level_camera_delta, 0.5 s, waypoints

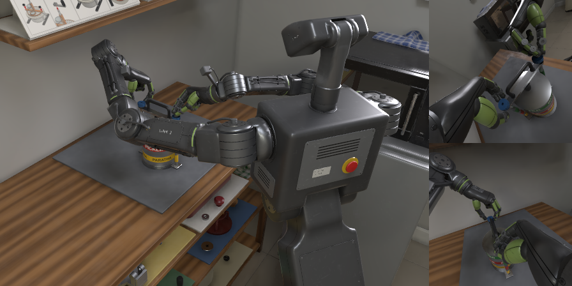R -89 699 1204, -67 70 -25, -35 -1 94, 0, tips 16 41 124, 24 50 125, 6 48 123, -10 42 61, -21 41 55. L -220 716 1293, 0 100 0, -82 0 -58, 29, tips 14 -25 124, 24 -69 126, 6 -68 125, -9 -40 62, -21 -40 56. Base. Camera 933, 3 56 83, 100 -5 0

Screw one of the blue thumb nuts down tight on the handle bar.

R500508499500498499501t500503499i499498499m500501502r500499499l500500500 L500500500500449501501t500500500i500500500m501499500r499500503l500500503 B500500500
